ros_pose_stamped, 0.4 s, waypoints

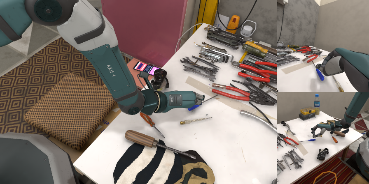R 594 -405 445, 67 -9 -74, 30 -88 37, 0, tips 28 50 120, 18 61 108, 5 44 117. Camera 80 -556 1086, 53 37 -76, 58 -82 0
pose: {position: {x: 0.5938, y: -0.4051, z: 0.4447}, orientation: {x: 0.908, y: 0.212, z: 0.338, w: 0.126}}
gripper: {position: 0.0000}
thumb: {thumb_x: 0.0276, thumb_y: 0.0495, thumb_z: 0.1203}
index: {index_x: 0.0183, index_y: 0.0606, index_z: 0.1077}
middle: {middle_x: 0.0049, middle_y: 0.0445, middle_z: 0.1169}

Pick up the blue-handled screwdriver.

pose: {position: {x: 0.6070, y: -0.4252, z: 0.4301}, orientation: {x: 0.863, y: 0.392, z: 0.159, w: 0.277}}
thumb: {thumb_x: 0.0274, thumb_y: 0.0495, thumb_z: 0.1203}
index: {index_x: 0.0179, index_y: 0.0592, index_z: 0.1069}
middle: {middle_x: 0.0049, middle_y: 0.0462, middle_z: 0.1177}
